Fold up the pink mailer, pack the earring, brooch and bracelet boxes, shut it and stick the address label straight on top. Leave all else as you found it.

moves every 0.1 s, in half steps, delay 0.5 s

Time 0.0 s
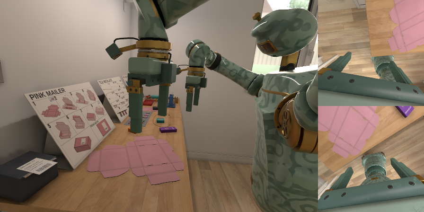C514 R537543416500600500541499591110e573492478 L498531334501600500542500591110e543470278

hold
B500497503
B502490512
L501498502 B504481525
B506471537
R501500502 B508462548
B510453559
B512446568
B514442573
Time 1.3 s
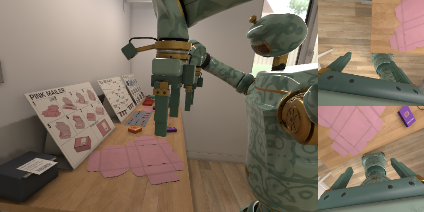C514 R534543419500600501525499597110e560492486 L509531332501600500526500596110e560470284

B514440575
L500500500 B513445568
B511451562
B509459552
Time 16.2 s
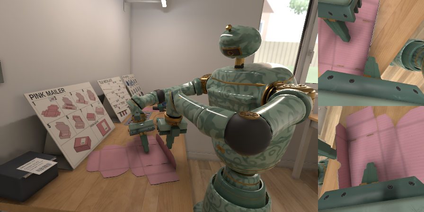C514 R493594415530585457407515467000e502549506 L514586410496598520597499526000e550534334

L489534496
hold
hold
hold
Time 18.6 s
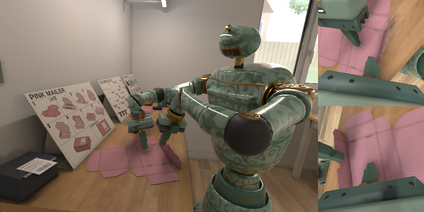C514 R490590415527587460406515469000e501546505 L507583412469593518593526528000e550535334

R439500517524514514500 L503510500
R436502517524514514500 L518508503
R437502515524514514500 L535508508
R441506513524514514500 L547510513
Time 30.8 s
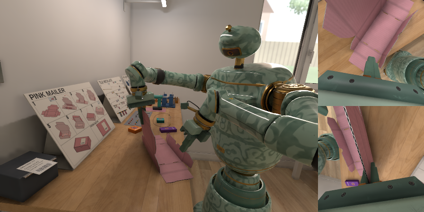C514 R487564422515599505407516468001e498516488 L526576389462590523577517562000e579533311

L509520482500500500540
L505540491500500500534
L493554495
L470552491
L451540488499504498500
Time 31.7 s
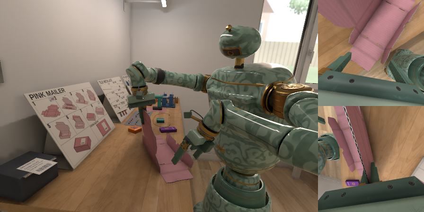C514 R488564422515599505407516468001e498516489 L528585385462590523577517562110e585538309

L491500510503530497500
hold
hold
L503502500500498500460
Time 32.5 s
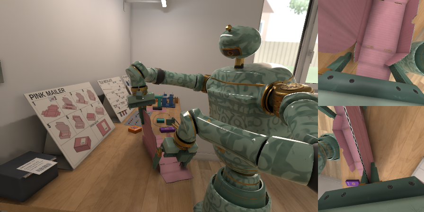C514 R488564422515599506407516468001e498516488 L515591386477591535594512532110e577541313

L506502508
L496502527
L487502547
L482502557
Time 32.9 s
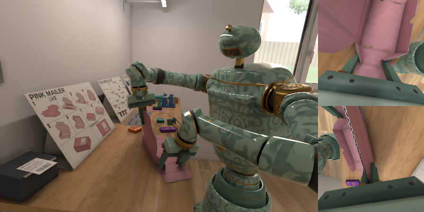C514 R488564422515599506407516468001e498516488 L516591386476591535594512532068e578542313

L480500558
L480500558
L483500548
L504494492
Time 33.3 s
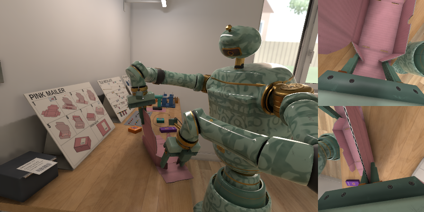C514 R488564422515599506407516468001e498516488 L517591389476591535594512532068e577542314

L523488434
L533480408503492500500
L532478419502482499500
L521474444503462497500
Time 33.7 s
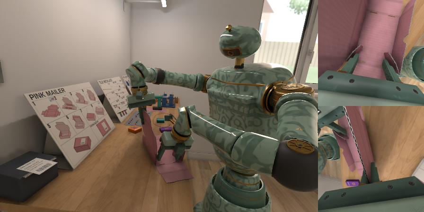C514 R488564422515599506407516468001e498516488 L513592401477591535594512532068e566544321

L513474469505444496500
L507474484506434498500
L505474491506432498500
L500476500506432498500
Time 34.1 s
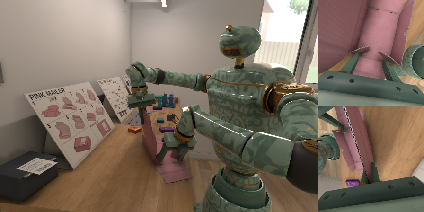C514 R488564422515599506407516468001e498516488 L516589392476590535593512534068e574542315

L496482508506432498500
L493488516507432496500
L491492520507432496500
L488494526506432495500
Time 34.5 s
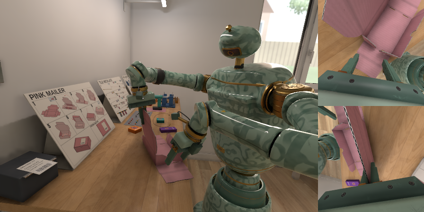C514 R488564422515599506407516468001e498516488 L520584384466590527576509565068e582537311

L486496530506432495500
L484498534506432498500
L484500531506436498500
L490500519503458497500
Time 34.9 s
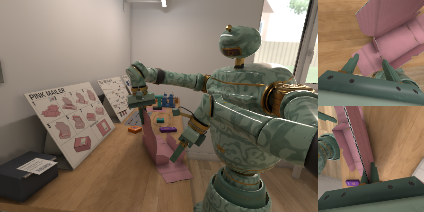C514 R488564422515599506407516468001e498516488 L520580385457589513542506591068e575534313

hold
hold
L500500500
L500504500500500503472
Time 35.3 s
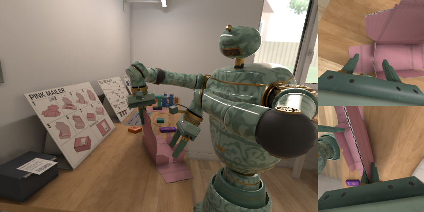C514 R488564422515599506407516468001e498516488 L517579391457590494488501599068e558527324

L499520498492500522500
L499536498486500543500
L497544500482500554500
L497544500483500555500e481568531
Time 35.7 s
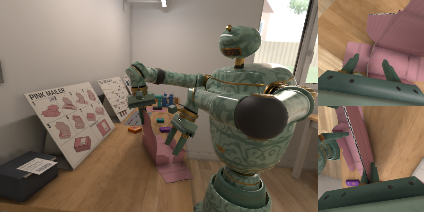C514 R488564422515599506407516468001e498516488 L516578394460591487470500595068e553524330

L497544500488500541500e495580522
L496542498494500524500e510578509
L490530498496500511500e514554501
L487514497e512530498
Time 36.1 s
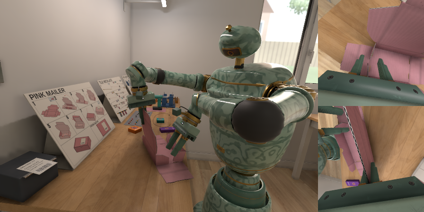C514 R488564422515599506407516468001e498516488 L515581393451586484470501595040e551527331

L486504499e507516496
L486502499e507512496
L490504498
hold
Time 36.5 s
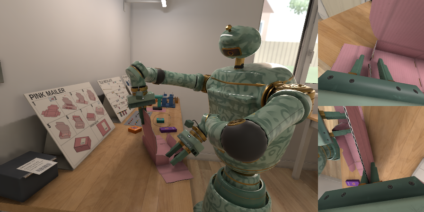C514 R488564422515599506407516468001e498516488 L515591394425562477470500595040e550541335

hold
L498502501500500500460e503510500
L498504501e507518499
Le509520498
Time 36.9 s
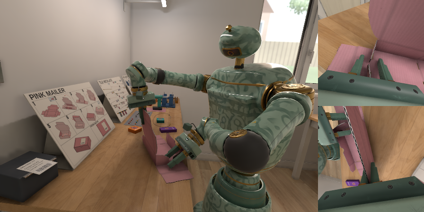C514 R488564422515599506407516468001e498516488 L512592393424561476470500595040e552546335

hold
L499510498e512520498
L499516498e513524497
Le510518500
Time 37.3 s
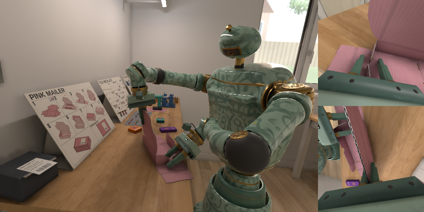C514 R488564422515599506407516468001e498516488 L512593393424561476470500595028e552547335

L499516498
hold
hold
R498522501502498499540
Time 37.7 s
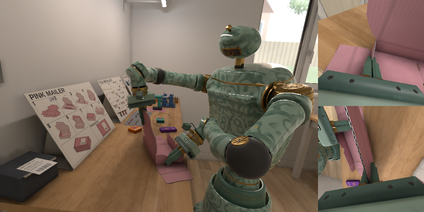C514 R488564422515599505407516468001e498516488 L512593394424560476470501595001e554550335

R498522501502498499540
R499514498499498498540
R499502498500498500540
R499502498500500500540
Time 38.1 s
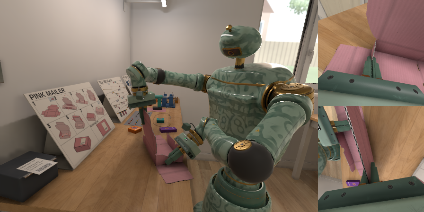C514 R488564422515599505407516468001e498516488 L512593394424561476470501595001e555552335

R497502500500500500540
R497502500500500500540
R499502498500500500540
R499502498500500500540
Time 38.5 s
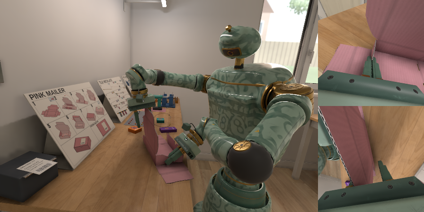C514 R489567422516599506407517467041e498518488 L512593394424561476470500596001e555552334

R500502500500500500529
hold
hold
R476508494495500504500
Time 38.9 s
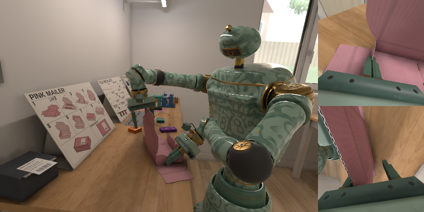C514 R488567422516599506407517467079e498518488 L512593394424561476470501595001e555552335

R436520483485500510500
R406532477476502515500
R396540477474502516500
R415534501475504513500
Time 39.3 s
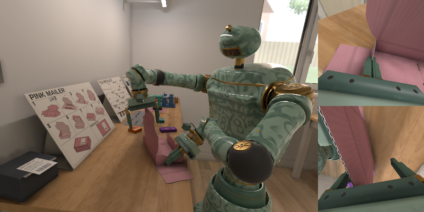C514 R489567422516599506407517467110e498518489 L512593394424561476470501596001e555552335

R454514538476506509500
R483492571479508507500
R494484583481508503500
R494484580483508501500
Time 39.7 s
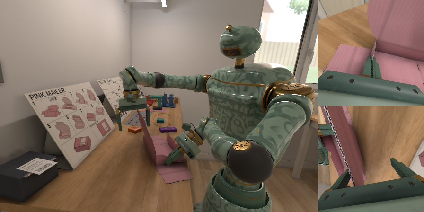C514 R475570418509599495406507467110e498522487 L512593394424561476470501595001e555552335

R494486580483508498500
R516492573484512500500
R558502561487518506500
R587508552489524509500 L499516498502498499500
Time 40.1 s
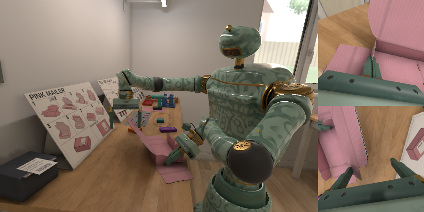C514 R467571427503598479404497471110e498529499 L512593394424561476470501596001e555552335

R598512549489524509500
R600518545489526506500
R600524539489526506500
R595540520491518505500
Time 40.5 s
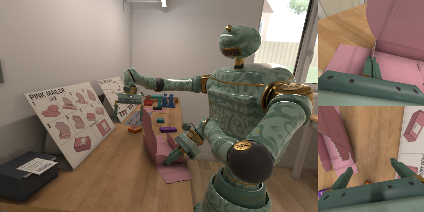C514 R469569443500595468402493479110e501532520 L512593394424561477471500596001e555552334

R586562494496508501500
R561560483
R531532487
hold
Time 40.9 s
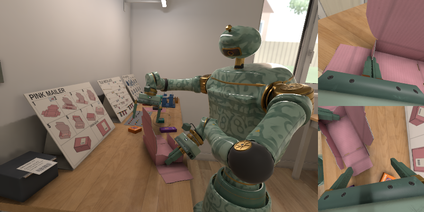C514 R487571452488592462401485496110e511534541 L512593394424561477470500596001e555552334

hold
hold
hold
hold
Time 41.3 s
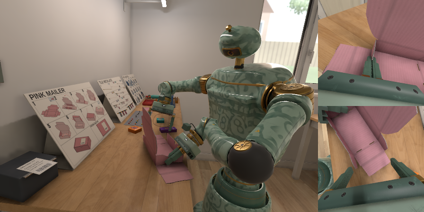C514 R505582452482590460402482505110e516539546 L512593394424561477470500596001e555552334

R496502498
hold
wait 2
R502522496 L499516498499498498500
R500542490
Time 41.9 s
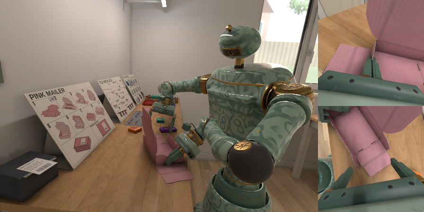C514 R506582452482590460402483505110e516540546 L512593394424561476470500596001e555552334

R478542479 L499516498499498498500
R455528475500498500500
R453516471502484499500
R469508472502468496500
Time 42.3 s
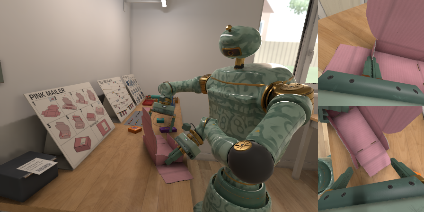C514 R505582452482590460402483505110e516540546 L512593394424561476470500595001e555552334

R484504472501456494500
R494504474499452493500
R499502483499468496500
hold
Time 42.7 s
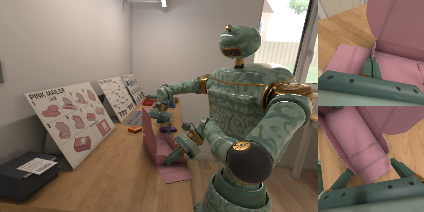C514 R500590448484590460401483503110e514545543 L512593394424561476470501595001e555552335

hold
R497500500500500500500
hold
R499500498
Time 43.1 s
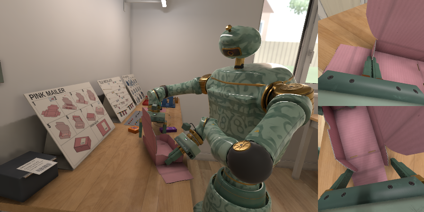C514 R497591442501591458405488473110e511546537 L512593394424561476470501595001e555552335

R500500500500500500461
R503500500
R506502501
R508504501
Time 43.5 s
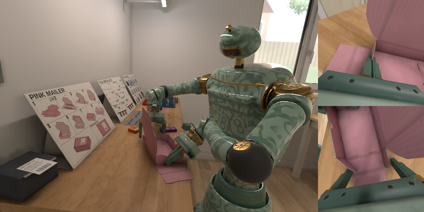C514 R497591442502591458405488470110e511546536 L512593394424561476470501595001e555552335

R511504501
R511504501
R510502497
R512502477
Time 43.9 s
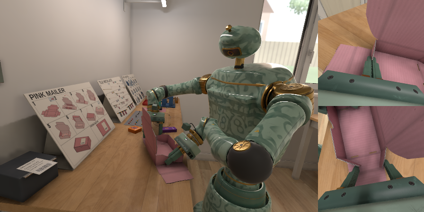C514 R497591442502591458405488470071e511546536 L512593394424561476470501595001e555552335

R517502455
R520502442
R520502442
R518500441
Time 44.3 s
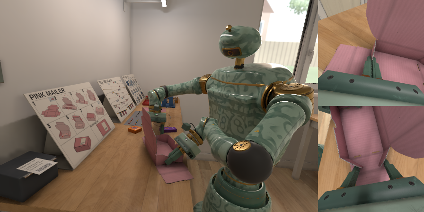C514 R500591443501591458405488471071e511546537 L512593394424561476470501595001e555552335

R516500450
R498494507
R477488569500502500500
R468484596500508500500 L500516500499500498500
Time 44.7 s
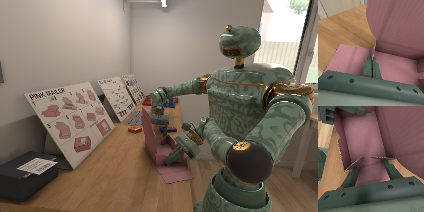C514 R503592434501591458405488471071e508547530 L512593394424561476470501595001e555552335

R472486588503518497500
R478488565505538493500
R484490547508558491500
R488492536509566490500
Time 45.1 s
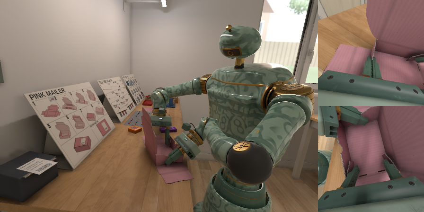C514 R505591431501591458405488471071e505548524 L512593394424561476470501595001e555552335

R488492533509568490500
R487496531508568488500
R487500531508570488500
R486504530509568490500
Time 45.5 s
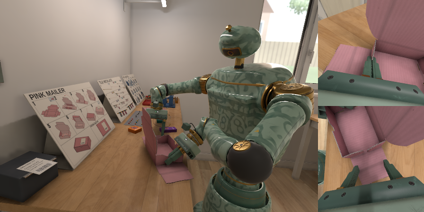C514 R500588447496592460401491489071e512543540 L512593394424561476470501595001e555552335

R485506528509568490500
R482510528509568490500
R480512529509570490500
R480512529508568491500
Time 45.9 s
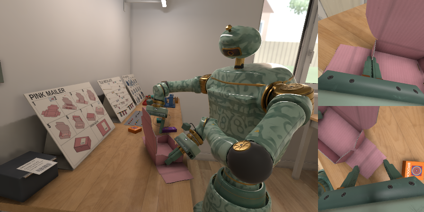C514 R497587454485594471407497537071e512539542 L512593394424561476470501595001e555552335

R483512527508564491500
R488508517505542493500
hold
hold
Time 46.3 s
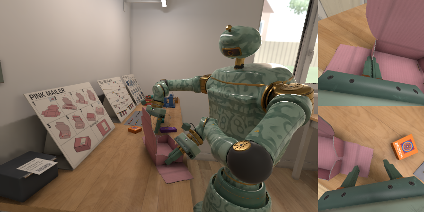C514 R494588460481597485436499577071e511536541 L512593394424561476470501595001e555552335

hold
R500514487500500500460
R499528477500500500460
R500534482500500500460
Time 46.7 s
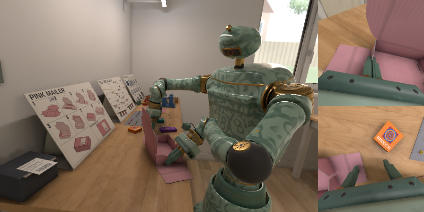C514 R491590465483598496468498595071e509533539 L512593394424561476470501595001e555552335

R499530493500500500465
R499518498
hold
R497502497500500500505 L498500501500500500500
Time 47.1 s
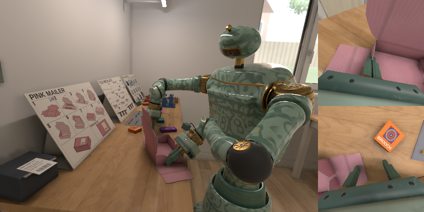C514 R491591464483598496468498595066e509534538 L512593394424561476470501595001e555552335

hold
R499502498
hold
hold
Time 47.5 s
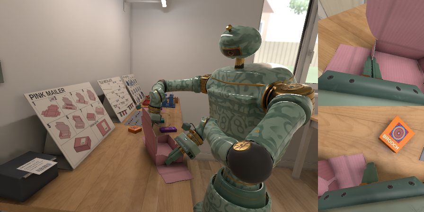C514 R492595461483598496469498595000e508536535 L512593394424561476470501595001e555552335

L500508500
R499502498 L500514500
R502504490 L500516500
R504504483
R503504485
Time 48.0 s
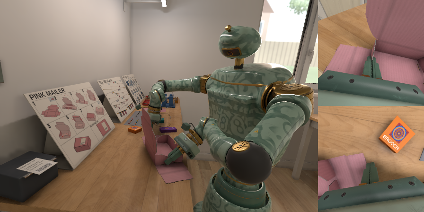C514 R491595461483598496469498595000e508536535 L511593394424560476470501595001e555552335

hold
hold
R501502492
R501496494
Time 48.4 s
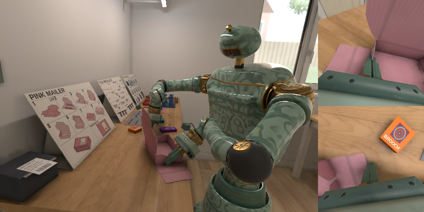C514 R492595461482598497469498595000e507536535 L511593394424560476470501596001e555552335

R501484492 L500516500
R504470486
R508464478
R511464473
R512470467
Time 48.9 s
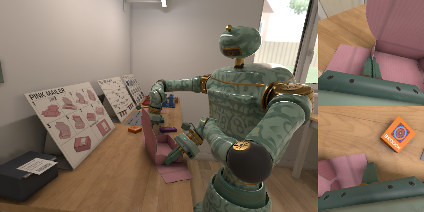C514 R492595460482598498469496595000e507536533 L511593394424560476470501596001e555552335

R513480469
R501492502
R488508539
R479532559
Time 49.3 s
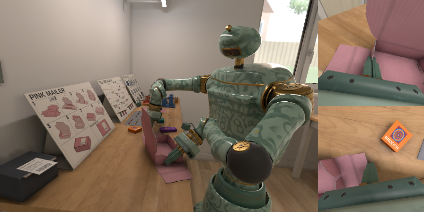C514 R492591460482598497469497595000e506533532 L511593394424560475470501595001e555553335

R481550555
R488546533
R495528512
R497512500
